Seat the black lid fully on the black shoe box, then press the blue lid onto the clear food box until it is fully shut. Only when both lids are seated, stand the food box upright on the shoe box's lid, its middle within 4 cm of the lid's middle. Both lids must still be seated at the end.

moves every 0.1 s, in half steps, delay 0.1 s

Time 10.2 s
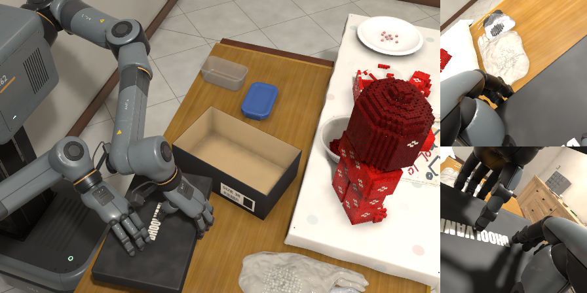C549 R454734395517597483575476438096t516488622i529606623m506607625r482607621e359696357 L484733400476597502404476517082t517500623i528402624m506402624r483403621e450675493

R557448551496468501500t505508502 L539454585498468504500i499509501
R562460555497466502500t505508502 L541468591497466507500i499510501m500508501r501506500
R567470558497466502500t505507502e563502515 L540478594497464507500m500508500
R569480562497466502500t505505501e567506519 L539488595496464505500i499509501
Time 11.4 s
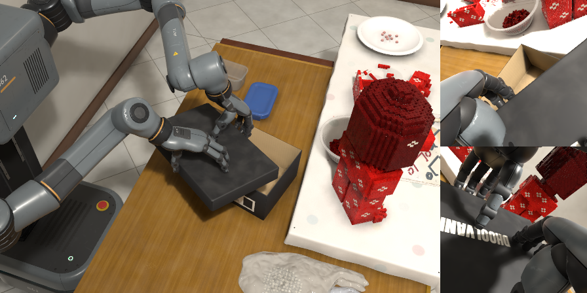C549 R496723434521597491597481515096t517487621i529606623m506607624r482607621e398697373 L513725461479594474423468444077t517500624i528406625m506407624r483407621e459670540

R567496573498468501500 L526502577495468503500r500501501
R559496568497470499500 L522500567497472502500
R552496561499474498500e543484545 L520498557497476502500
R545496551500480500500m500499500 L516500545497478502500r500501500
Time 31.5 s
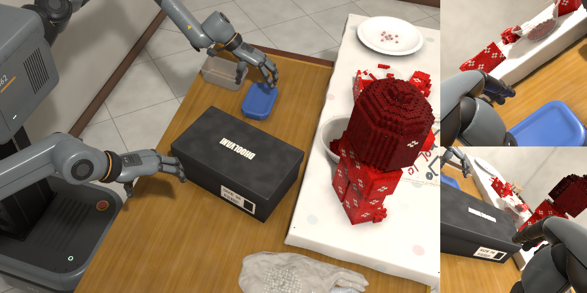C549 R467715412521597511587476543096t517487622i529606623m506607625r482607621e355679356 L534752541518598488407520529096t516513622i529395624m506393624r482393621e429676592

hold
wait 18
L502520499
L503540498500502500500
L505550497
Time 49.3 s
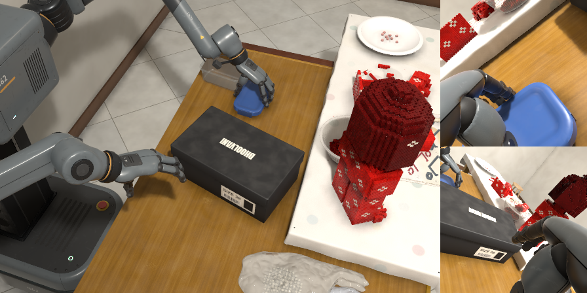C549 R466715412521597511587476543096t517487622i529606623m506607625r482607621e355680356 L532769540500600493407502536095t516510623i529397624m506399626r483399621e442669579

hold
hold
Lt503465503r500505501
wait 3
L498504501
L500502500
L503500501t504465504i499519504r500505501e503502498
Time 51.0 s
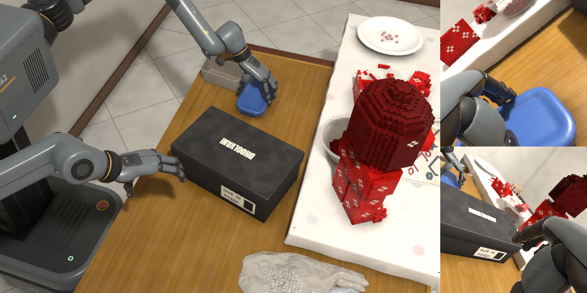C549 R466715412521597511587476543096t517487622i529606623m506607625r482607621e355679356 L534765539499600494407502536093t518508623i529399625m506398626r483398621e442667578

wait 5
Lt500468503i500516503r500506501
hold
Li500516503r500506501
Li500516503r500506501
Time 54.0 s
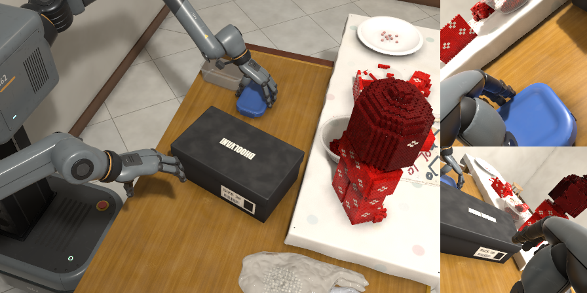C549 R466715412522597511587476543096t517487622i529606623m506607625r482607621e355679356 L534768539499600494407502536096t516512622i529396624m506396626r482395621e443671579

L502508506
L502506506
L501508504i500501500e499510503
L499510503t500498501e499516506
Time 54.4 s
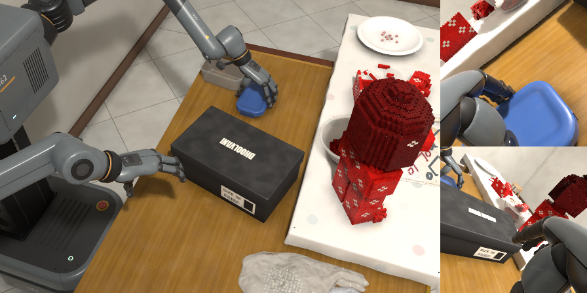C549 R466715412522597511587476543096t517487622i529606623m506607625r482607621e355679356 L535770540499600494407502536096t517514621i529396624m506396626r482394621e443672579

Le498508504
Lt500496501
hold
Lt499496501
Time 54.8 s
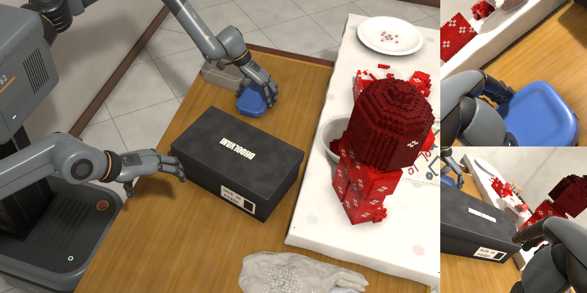C549 R466715412522597511587476543096t517487622i529606623m506607625r482607621e355679356 L535770540500600494407502536096t517514622i529396624m506396626r482394621e443673579

Lt499496501
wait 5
Lt499496502
hold
hold
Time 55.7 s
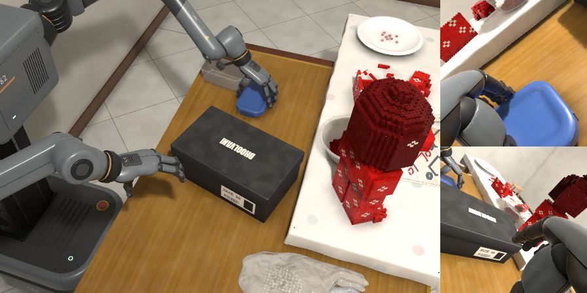C549 R466715412522597511587476543096t517487622i529606623m506607625r482607621e355679356 L535770540500600493407502536096t517514622i529396624m506396626r482394621e443673579

Lt500494502
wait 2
Lt500494502
Lt500493502i500501499
Li500501499
Li500501499
Li500501499
Li500501499
Lt500493502i500501499
Li500501499
Li500501499
Li500501499
Lt501492502i500501499
Li500502499
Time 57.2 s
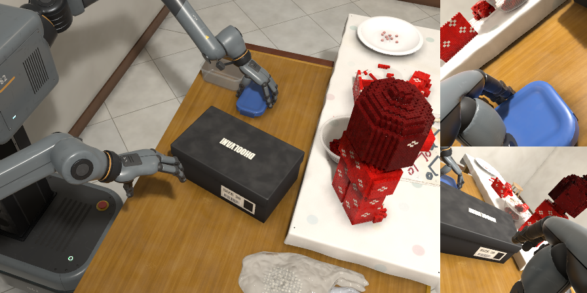C549 R466715412522597511587476543096t517487622i529606623m506607625r482607621e355679356 L535770540500600494407502536096t517512622i529396624m506396626r482394621e443673579

hold
L499506503499500503500t500493502i500501500m500502499r500504500
L501498502495502503500t499496502i500499501m500507499r501510500
L500494500492504503500t499494501i499508502m500498499r501508500
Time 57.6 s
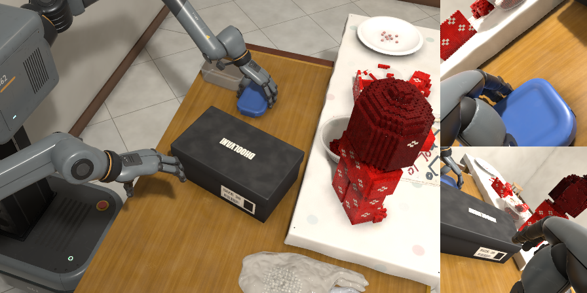C549 R466715412521597511587476543096t517487622i529606623m506607625r482607621e355679356 L534770541498600492407501537096t517510623i529394623m506397625r482397621e443672579

Lt500488502i499513502m500498500r499500500
L498498501t500479504i499515502m500498500r500500501
Lt501482505i499509501
Lt501486503i499507501r500501500
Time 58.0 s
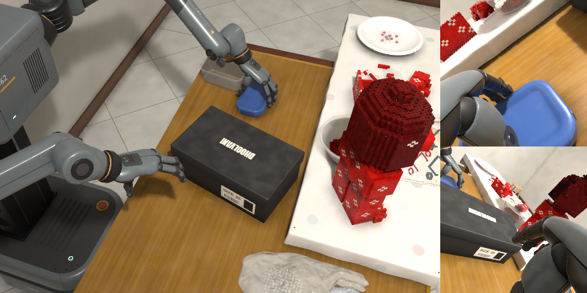C549 R466715412522597511587476543096t517487622i529606623m506607625r482607621e355679356 L534769541497599490407501538096t516509623i529398624m506395625r482396621e443672579

Lt501488502i499509502
Lt501487502m500501500
Lt501486502i499510502r500503501
Lt501485503i499511503
Lt501484503m500502501r500504501
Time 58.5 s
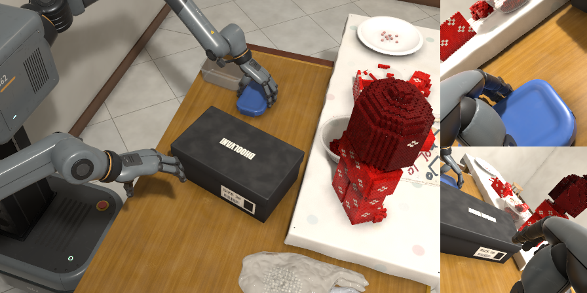C549 R466715412521597511587476543096t517487622i529606623m506607625r482607621e355679356 L534770541498599490407501538095t517508623i529397624m506395625r482396621e443672579

Lt502483503i499512503r500503501
hold
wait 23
L502496499
L503490501
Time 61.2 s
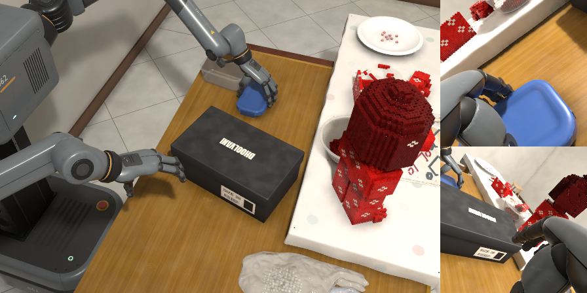C549 R467715412521597511587476543096t517487622i529606623m506607625r482607621e355679356 L534769541497599490407501538095t517508623i529397624m506396625r482397621e443672579

L503484501
L502478499
L503470498
L504468499
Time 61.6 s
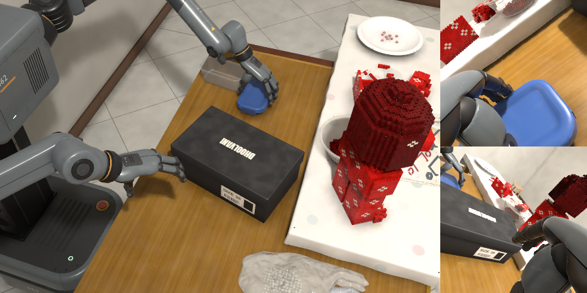C549 R467715412521597511587476543096t517487622i529606623m506607625r482607621e355679356 L535765540498599490407502538095t517508623i529397624m506396625r482397621e442671580

L502480499
L500492500
hold
hold
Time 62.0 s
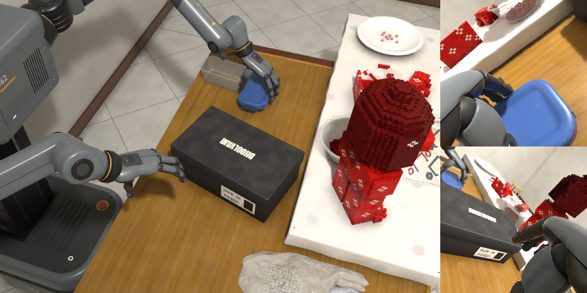C549 R467715412521597511587476543096t517487622i529606623m506607625r482607621e355679356 L535762540498599490407501538095t517508623i529397624m506396625r482397621e441670580

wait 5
Li499511502m500501500r499503501
hold
hold
hold
hold
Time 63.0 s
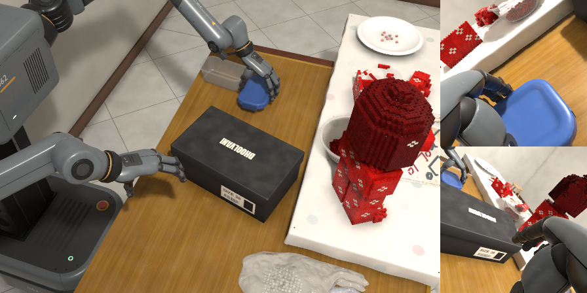C549 R467715412521597511587476543096t517487622i529606623m506607625r482607621e355679356 L535762540498599490407501538095t518508623i529397624m506396625r482396621e441670580

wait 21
Lt500483503i500511502r499503501
Li500511502r499503501
Li500511502r499503501
Li500511503r499503501
Lt501483503i500511503r499503501
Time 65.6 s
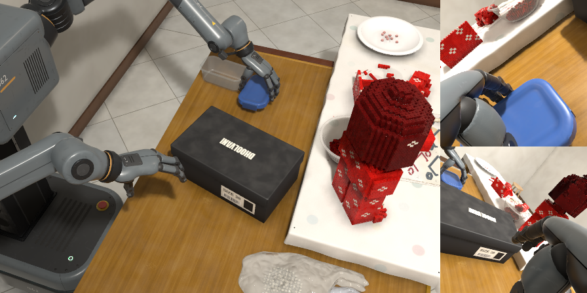C549 R467715412521597511587476543096t517487622i529606623m506607625r482607621e355679356 L535762540498599490407501538095t517508623i529397623m506395625r482396622e441670580

Li500511503r499503501
Li500512502r499503501
Li500512502r499503501
Lt502484502i500511502r499503501
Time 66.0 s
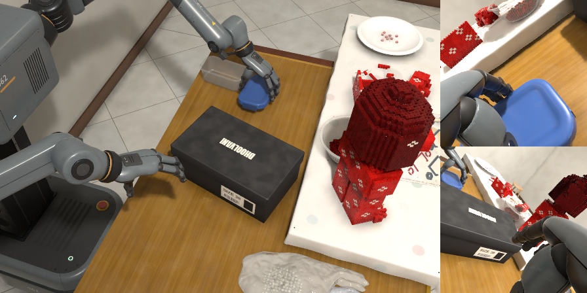C549 R467715412521597511587476543096t517487622i529606623m506607625r482607621e355679356 L535762540498599490407501538095t517508623i529397623m506395625r482396622e441670580

Lr499502501
Li500511503r499502501
Li500512503r499502500
Li500512503r499502500
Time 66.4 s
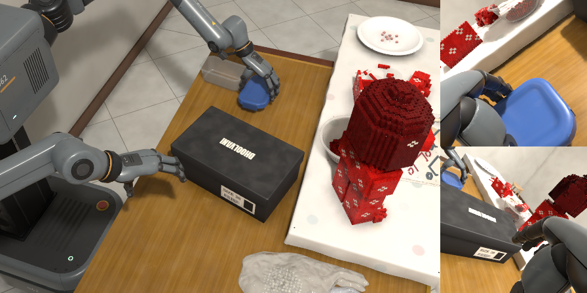C549 R467715412521597511587476543096t517487622i529606623m506607625r482607621e355679356 L535762540498599490407501538095t518507623i529396623m506395625r482396622e441670580

Li500512503m500502500r499502500
Li500512503r499503501
Li500512503r499503501
Li500512502r499503501
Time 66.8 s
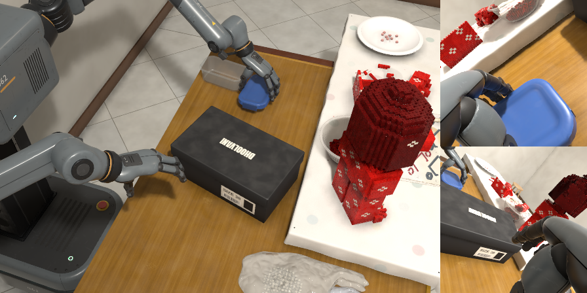C549 R467715412521597511587476543096t517487622i529606623m506607625r482607621e355679356 L535762540498599490407501538095t518507623i529396624m506395625r482396622e441670580

Lt500484503i500512502r499502500
Li500511502r499502500
Li500511502r499502500
Li500511502r499503501
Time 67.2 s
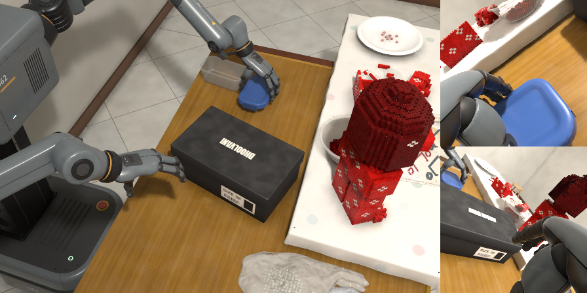C549 R467715412521597511587476543096t517487622i529606623m506607625r482607621e355679356 L535762540498599490407501538095t517508623i529397623m506395625r482396621e441670580

Li500511502r499503501
Lt502484502i500511502r499503501
Li500511502r499503501
Lr499503501
Li500512503r499502501
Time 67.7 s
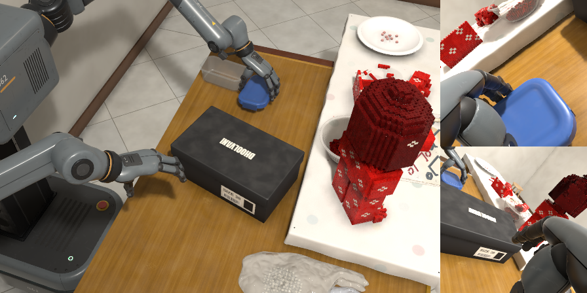C549 R467715412521597511587476543096t517487622i529606623m506607625r482607621e355679356 L535762540498599490407501538094t518507623i529397623m506395625r482396622e441670580

Lt500484503i500512503r499502500
Li500512503r498502500
Li500512502r498502500
Li500512502r499503501
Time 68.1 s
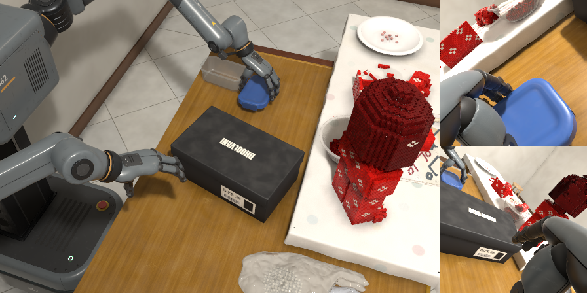C549 R467715412521597511587476543096t517487622i529606623m506607625r482607621e355679356 L535762540498599490407501538095t517508623i529397623m506395625r482396622e441670580

Li500511502r499503501
Lt502484502i500511502r499503501
Li500511502r498502501
L500496500i500511502r498502501
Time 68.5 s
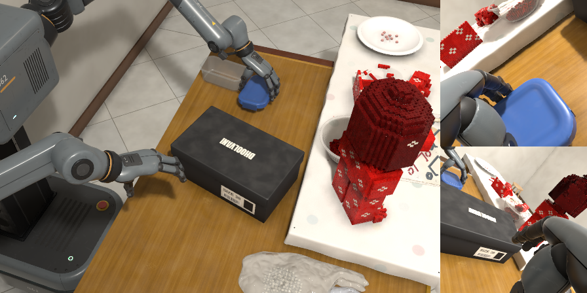C549 R467715412521597511587476543096t517487622i529606623m506607625r482607621e355679356 L535762540497599490407501538094t517507623i529397623m506395625r482396622e441670580

L498476501i500512503r498502500
L497454502500504500500i500512503r498502500
L490444510502516499500i500512503r498502500
L483452517501528497500t500485503i500512503r499503501
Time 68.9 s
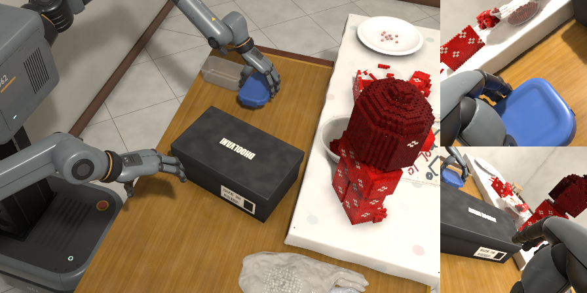C549 R467715412521597511587476543096t517487622i529606623m506607625r482607621e355679356 L535755541498599490409502541094t518507623i529397623m506395625r482396622e438668583

L479468522499534498500i500512503r499503501
L479480522499534498500i500512502r499503501
L479488522498536497500i500512502r498502500
L477494523498536497500i500511502r498501500
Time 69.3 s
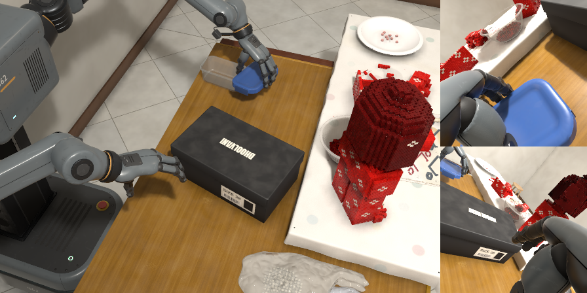C549 R467715412521597511587476543096t517487622i529606623m506607625r482607621e355679356 L530749545498600491421504562095t517508623i529397623m506396625r482396622e434669587

L477498523499536498500i500511502r498502500e499508503
L478500525499536498500t502483502i500511502r498503501e504508499
L480500524498536497500i500511502r498503501e504510499
L480500524498536497500i500511502r498503501e506512498
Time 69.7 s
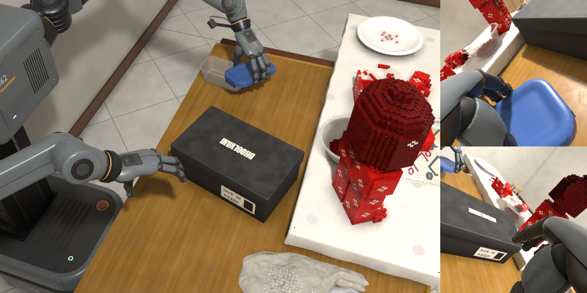C549 R467715412521597511587476543096t517487622i529606623m506607625r482607621e355679356 L525748551498600490441507581094t517507623i529397623m506395625r482396622e433670588

L479500522499536498500i500512503r498502501e507510495
L480500524499536498500t501485503i500512503r498502500
L481500525499536498500i500512503r498502500
L481502525499534498500i500512503r498502500
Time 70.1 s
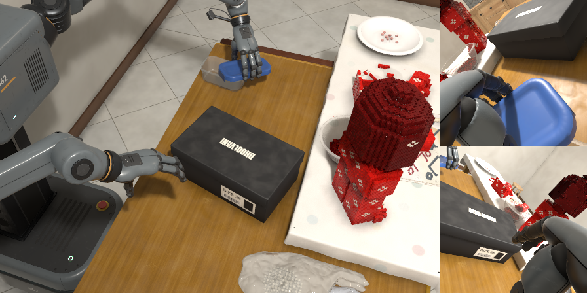C549 R466715412521597511587476543096t517487622i529606623m506607625r482607621e355680356 L521748556498599490466509594095t518507623i529397623m506395625r482396622e435673587

L481502525498534497500i500512502r498503501
L480500524499536496500i500512502r498503501
L480500524501536497500i500512502r498503501
L481500525501534497500i500511502r498502500
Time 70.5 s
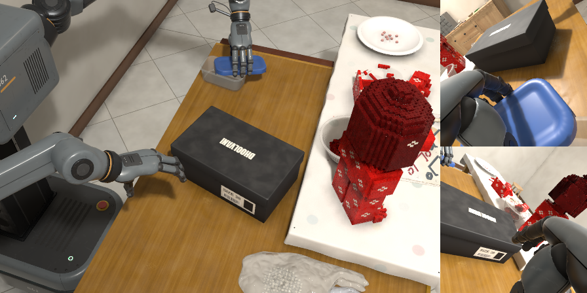C549 R467715412521597511587476543096t517487622i529606623m506607625r482607621e355680356 L517748561498599489493511599095t518508623i529397623m506395625r482396622e438676585

L483500524499534498500t500484502i500511502r498502500
L483500524499534498500i500511502r498502500
L484502523501534497500i500511502r498503501
L484500523501532497500i500512503r498503501e517504483
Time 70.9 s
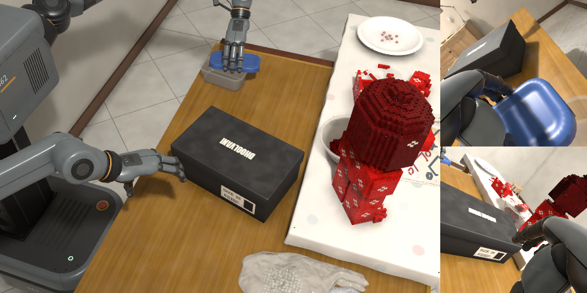C549 R467715412521597511587476543096t517487622i529606623m506607625r482607621e355680356 L513749567497599489519511598094t517507623i529397623m506395625r482396621e441679582

L486500519499528498500i500512503r498503501
L489500515499524498500t501484503i500512503r498503501
L489500512502520499500i500512503r498503501
L492500513502516499500i500512502r498502501
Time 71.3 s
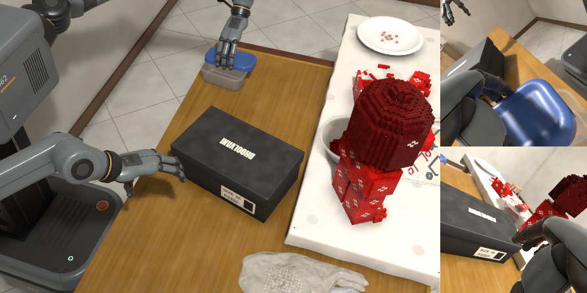C549 R467715412521597511587476543096t517487622i529606623m506607625r482607621e355680356 L510749571497599489539511591095t517508623i529397623m506395625r482396622e443680580

L496498505500510500500i500512502r498502500
L498500501i500512502r498502500
Li500511502r498502500
Li500511502r498503501
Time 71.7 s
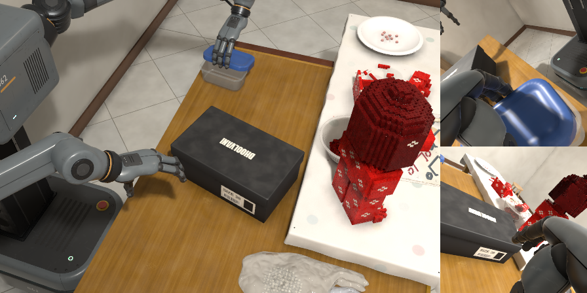C549 R467715412521597511587476543096t517487622i529606623m506607625r482607621e355680356 L509749572496599490545511589095t517508623i529397623m506395625r482396621e444680579

Lt502484502i500511502r498503501
Li500512503r498503501
Li500512503r498502501
Li500512503r498502501
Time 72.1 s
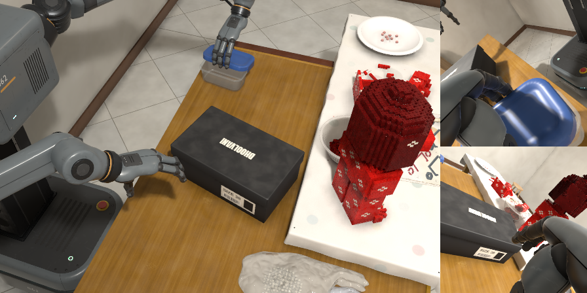C549 R467715412521597511587476543096t517487622i529606623m506607625r482607621e355680356 L509749572496599490544511589094t518507623i529397623m506395625r482396622e444680579

Li500512503r498502500
Li500512503r498502500
Li500512503r498502500
Li500513502r498503501
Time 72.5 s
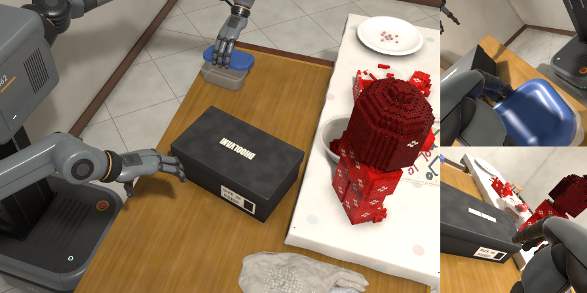C549 R467715412521597511587476543096t517487622i529606623m506607625r482607621e355680356 L509749572496599490544511589094t518507623i529396624m506395625r482396621e444680579

Li500513502r498503501
Li500512502r498503501
Lt500484503i500511503r498502500
Li500512503r498502500
